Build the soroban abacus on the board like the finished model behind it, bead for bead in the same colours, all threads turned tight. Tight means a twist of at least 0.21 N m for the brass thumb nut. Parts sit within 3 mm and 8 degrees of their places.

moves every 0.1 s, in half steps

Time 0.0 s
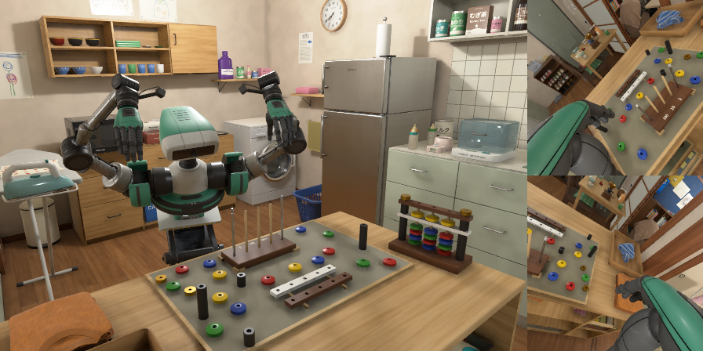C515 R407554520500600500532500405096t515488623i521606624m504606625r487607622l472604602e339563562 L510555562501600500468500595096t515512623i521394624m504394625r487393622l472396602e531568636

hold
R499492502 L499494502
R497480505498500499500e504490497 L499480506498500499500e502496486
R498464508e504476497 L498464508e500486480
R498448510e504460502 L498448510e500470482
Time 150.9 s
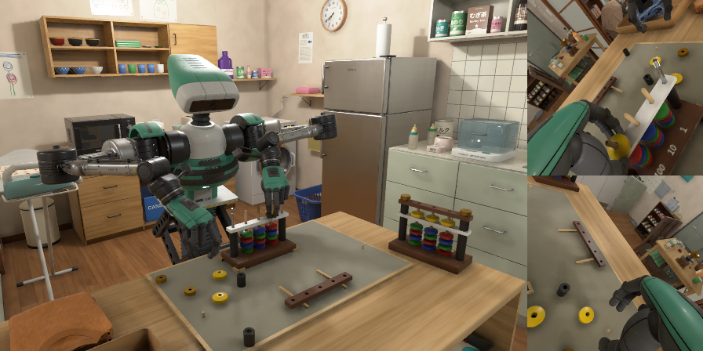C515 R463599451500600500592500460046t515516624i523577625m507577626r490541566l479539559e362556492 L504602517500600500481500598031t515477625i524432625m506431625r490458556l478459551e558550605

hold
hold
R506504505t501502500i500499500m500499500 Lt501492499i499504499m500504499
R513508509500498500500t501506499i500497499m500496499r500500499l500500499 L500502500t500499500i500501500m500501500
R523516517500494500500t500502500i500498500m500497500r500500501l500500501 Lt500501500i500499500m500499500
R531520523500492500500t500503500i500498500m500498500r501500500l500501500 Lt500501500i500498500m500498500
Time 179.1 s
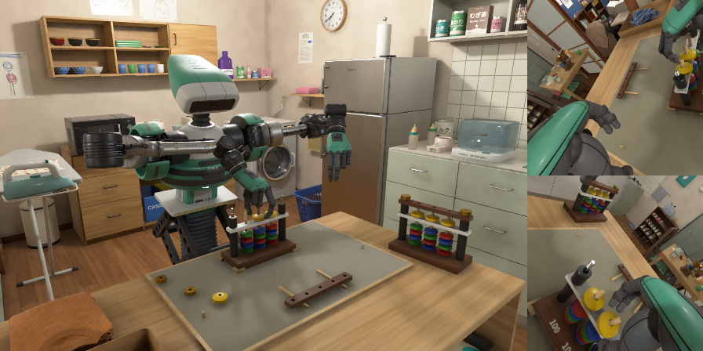C515 R496598510500600495588497453048t515514624i524577626m506577626r490542558l479541553e397544485 L555580542500600500507500600055t515488625i523419626m506419626r490460566l479461559e556556646

R496410489l500500504
R484424464r500500504l500499502
R473448433502498501500r500500502l500500502
R463478406r500500502
R458496392502496501500r500500502e429524505
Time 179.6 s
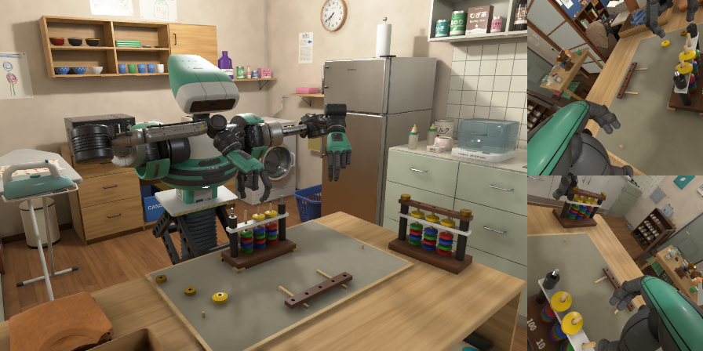C515 R491583499500600496589498454050t515514624i524579626m506579626r490541564l478540558e388542486 L555580542500600500507500600055t515488625i523419626m506419626r490460566l479461559e556555647

R456516388r500500502l500500502e435526507
R458530392502496501500
R460546399503496500500r500499501
R461560404503496500500l501499501
R464572411500496500500
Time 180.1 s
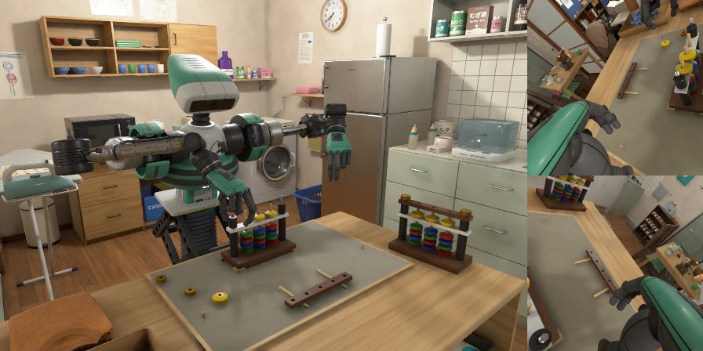C515 R481591472500600499590499457050t515514624i524579626m506579626r490540566l478540560e374551487 L555580542500600500507500600055t515488625i523419626m506419626r490460566l479461559e556555647

R466578415500496500500
R468582419
R468584422502498501500
R475588439502498501500e494522501
R484588458e501520498
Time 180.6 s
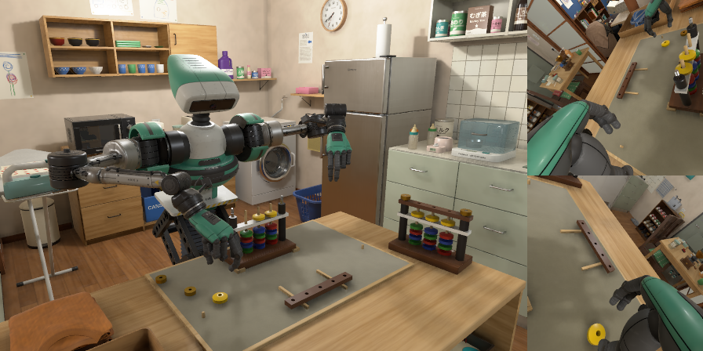C515 R473612453500600500591500459050t515514624i524579626m506579626r490540566l479539560e371558488 L555580542500600500507500600055t515488625i523419626m506419626r490460566l479461559e556555647

R493572480500498500500e504516498
R496552495
R500524500
hold
R500500500
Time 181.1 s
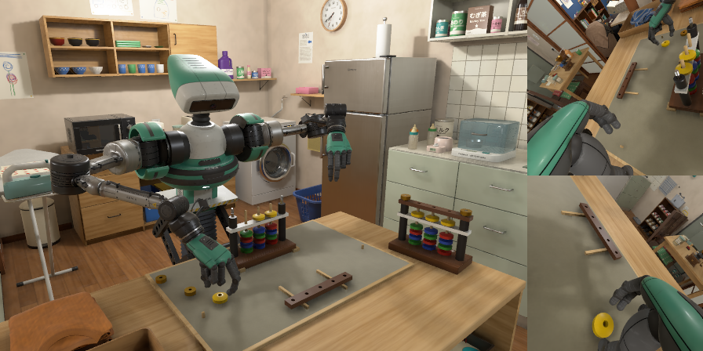C515 R472623450500600500592500460050t515514624i524579626m506579626r490540566l479539560e372561488 L555580542500600500507500600055t515488625i523419626m506419626r490460566l479461559e556555647

hold
hold
R500516500t500505500i500495500m500495500
R500530500
R500536503t500505500i500495500m500495500
R502528501t500504500i500494500m500494500
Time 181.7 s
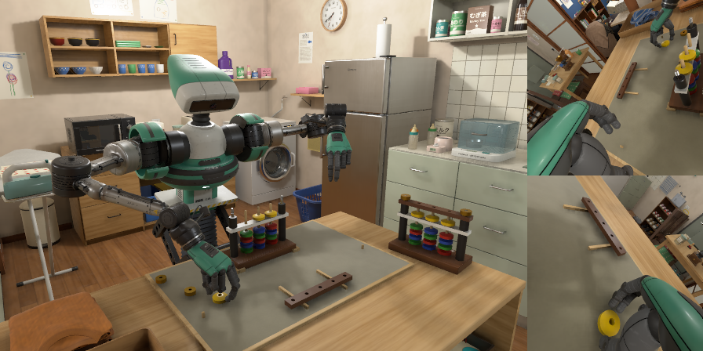C515 R472629450499600500592501460040t515519624i524574626m506574626r490540566l479539560e372563487 L555580542500600500507500600055t515488625i523419626m506419626r490460566l479461559e556555647

R500516500t500504500i500494500m500495500
Rt500504500i500494500m500494500
Rt500501500i500494500m500497500
Rt500499500i500494500m500500499
Rt501506499i500498499m500497499r500500499l500500499
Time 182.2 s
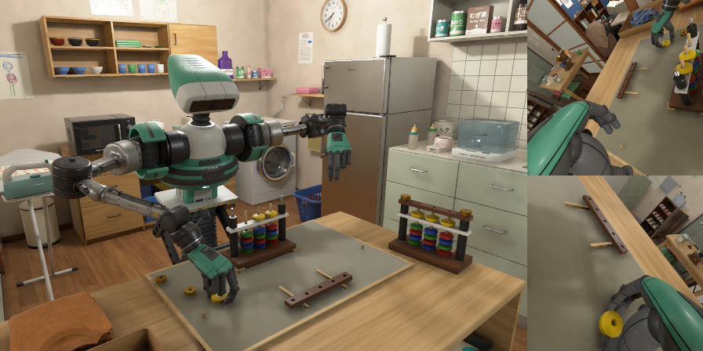C515 R472630450500600500592500460034t514519625i524567626m506570625r490540566l479539560e372563487 L555580542500600500507500600055t515488625i523419626m506419626r490460566l479461559e556555647

R500496500t501513497i499497498m500495498r500500497l500500498
R500482500t501514498l501500497
R500462503t501510498r500500497
R504436515t501510498i500495499r500500497l501501497
R507418530500502500500m500494498r500500497
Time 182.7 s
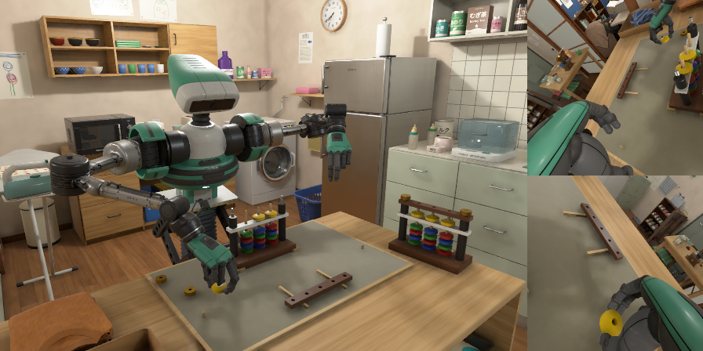C515 R472624451500600500592500460032t515522624i523568625m507569625r490540563l479539557e371562488 L555580542500600500507500600055t515488625i523419626m506419626r490460566l479461559e556555647

R515408551498504499500r500500497l500500498e492468504
R519412569500504500500t500511498r500500497l500500498
R521416580500504500500t501513497i499495499m499493498l500500498
R521418583502504501500t501514497i499494499r500501497l500501498
R521418583t501515497m499492498l500501498
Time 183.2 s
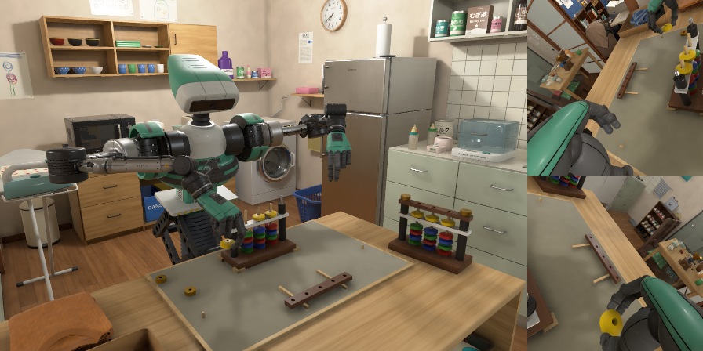C515 R477600470500600499590500456031t515522624i524568625m506569625r490540558l479540553e370555488 L555580542500600500507500600055t515488625i523419626m506419626r490460566l479461559e556555647

R523420584503504500500i499493499
R523424587501504498500r499501499e525462496
R524432592500504500500l500501499e534460495
R526448599e541460495
R526466599502504501500r500501499
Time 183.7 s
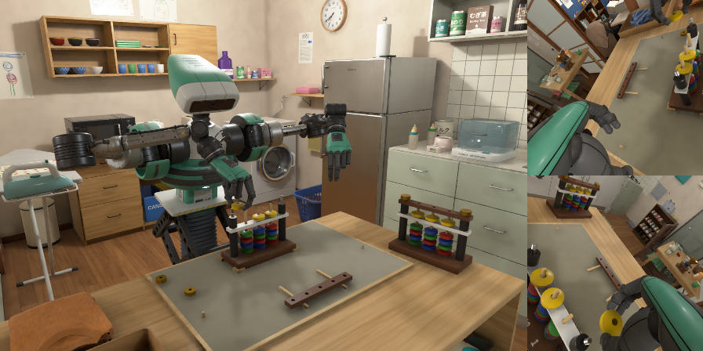C515 R483584492500600499589500454031t515522624i524568626m506569625r490541557l478541551e377546487 L555580542500600500507500600055t515488625i523419626m506419626r490460566l479461559e556555647

R523492584
R517514562
R508530533t500514497r500502499
R503532512
R500522503
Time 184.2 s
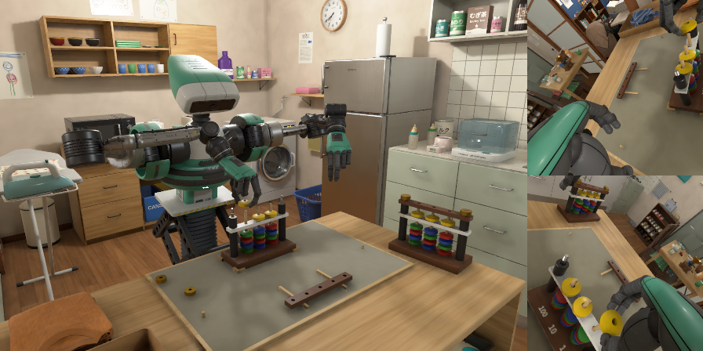C515 R486588503500600500588500452031t515522624i524568626m506569625r490543556l478541551e384544486 L555580542500600500507500600055t515488625i523419626m506419626r490460566l479461559e556556646

hold
hold
hold
R501504498
R501508498
R500512500
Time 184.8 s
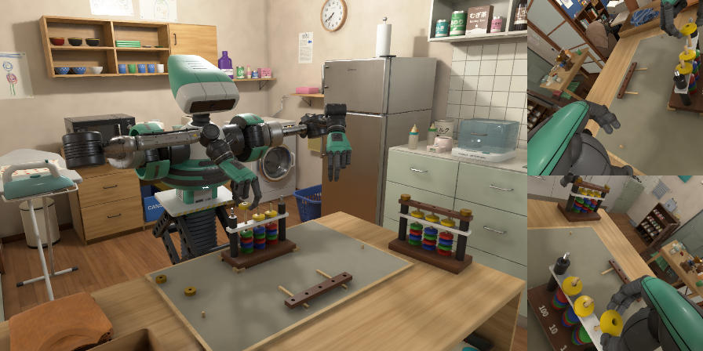C515 R487590503500600500588500453031t515522624i524568626m506569625r490543556l478541551e384545486 L555580542500600500507500600055t515488625i523419626m506419626r490460566l479461559e556556647

R500510500
R500512500
R500516500
R499528502
R499540502e501510498
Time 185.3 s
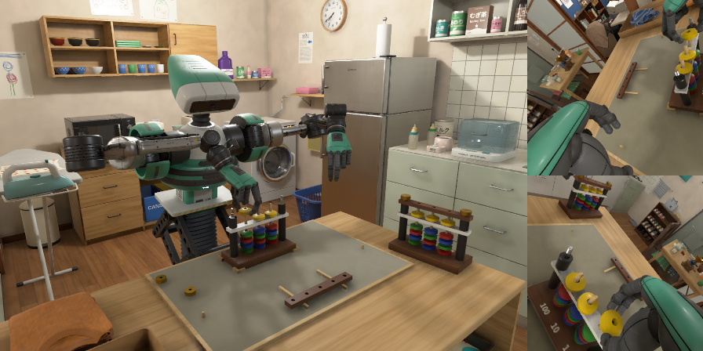C515 R487594503500600500588500453031t515522624i524568626m506569625r490543556l478541551e384547485 L555580542500600500507500600055t515488625i523419626m506419626r490460566l479461559e556556647

R500542500e500512497
R500534500e501508498
R499520502
hold
R500500500
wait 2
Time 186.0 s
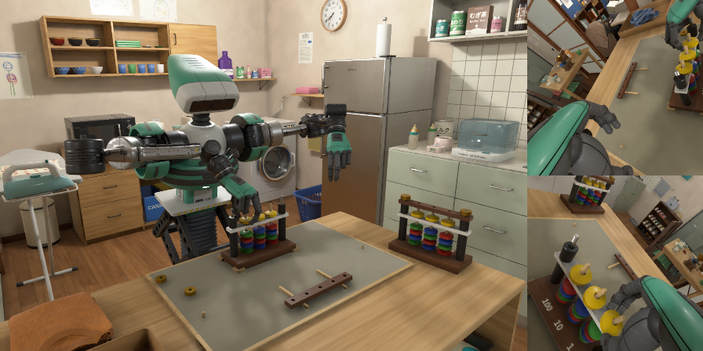C515 R487601503500600500588500453031t515522624i524568626m506569625r490543556l478541551e384549485 L555580542500600500507500600055t515488625i523419626m506419626r490460566l479461559e556555647

Rt500507499i499497499m500496499
R500500500t501500500i500499500m500499500
Rt500499500i500501500m500501500
Rt500499500i500502500m500502500
Rt500499500i500503500m500503500
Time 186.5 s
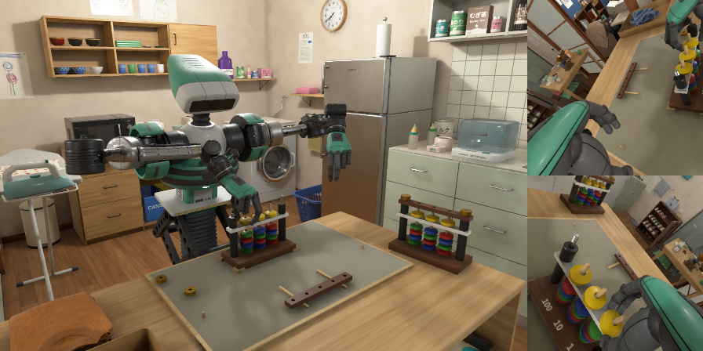C515 R487601503500600500588500453035t515520624i524569626m506571626r490543556l478541551e384549485 L555580542500600500507500600055t515488625i523419626m506419626r490460566l479461559e556555647

R499498502t500498500i500503500m500503500
R499484502t500495500i500507500m500506500r500498504l500500502
R500464500t500497500l500499503
R501440498500502500500r500498507l501498506
R504430495r500500504
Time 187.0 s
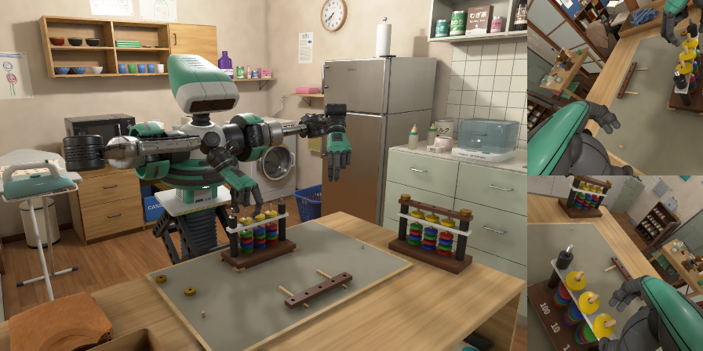C515 R487593503500600500588500452045t515517624i524577626m506577626r490541561l479540555e384547485 L555580542500600500507500600055t515488625i523419626m506419626r490460566l479461559e556555647

R521444478500504500500r500500504l500500503
R542470459500508500500r500500502l500500502
R565498439500514500500r500500502l500500502e555490493
R577514425500516500500r500500502e565492496
R581528420500518500500
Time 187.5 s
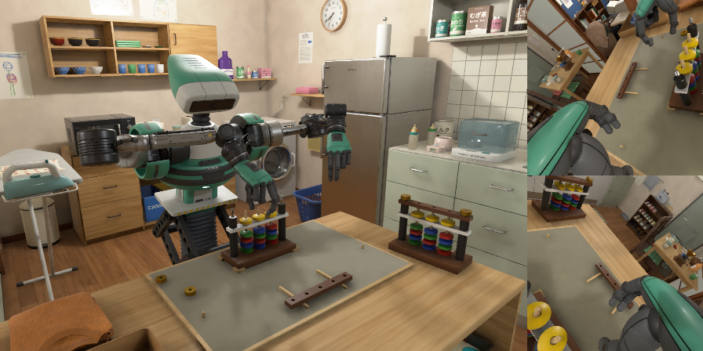C515 R498589492500600500584500445045t515517624i524577626m506577626r490541565l479540559e394543485 L555580542500600500507500600055t515488625i523419626m506419626r490460566l479461559e556555647

R580538422500520500500r500499501
R577550425498522499500r500499501
R575558429498524499500
R574562430498524499500e580526509
R572564429498522499500l500499501e581528515
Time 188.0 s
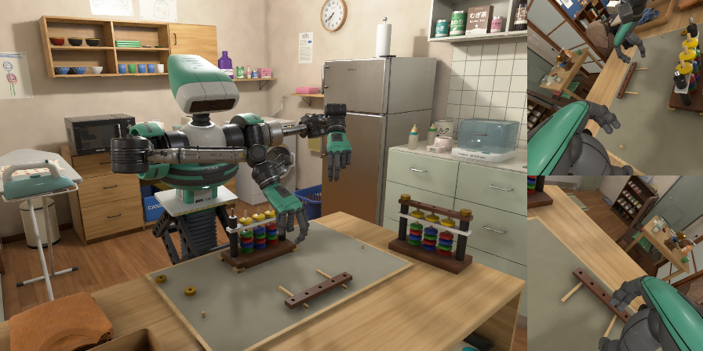C515 R519602472499600501571501429045t515517624i524577626m506577626r490540566l479540559e414549485 L555580542501600500507500600055t515488625i523419626m506419626r490460566l479461559e556555647

R572564429500522497500e585534520
R571566431498520499500e586540528
R563566437497516498500
R552562449497512498500
R530556470498508499500
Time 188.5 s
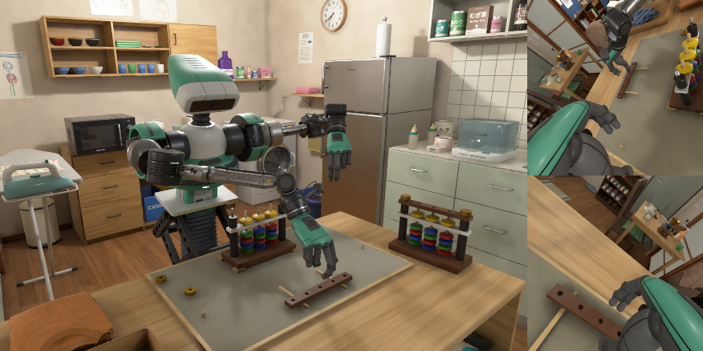C515 R533616458500600501561501421045t515517624i524577626m506577626r490540566l478539560e434558492 L556580542500600500507500600055t515488625i523419626m506419626r490460566l479461559e556555647

R512544487498504499500
R502526497
hold
hold
hold
R498516499t500505500i500494500m500494500
